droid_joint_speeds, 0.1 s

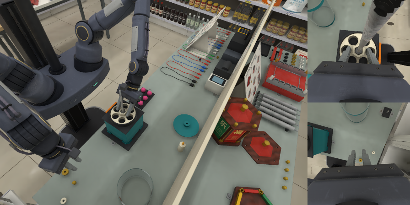R joints -3 21 -17 107 -11 39 -26, 466 -299 253, 20 6 -98, 33 -94 0, 20. L joints 12 46 28 110 -12 25 -71, 426 4 186, 0 -57 -82, -100 -1 1, 50. Torso joints 582. Base. Camera 760 -321 865, -28 53 -80, 84 54 7

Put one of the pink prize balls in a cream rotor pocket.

[-0.01, -0.01, 0.00, 0.01, 0.00, 0.00, 0.01, 0.82, 0.21, -0.29, 0.18, 0.05, 0.08, 0.27, -0.07, 0.54, 0.001, 0.000, 0.000, 0.00]
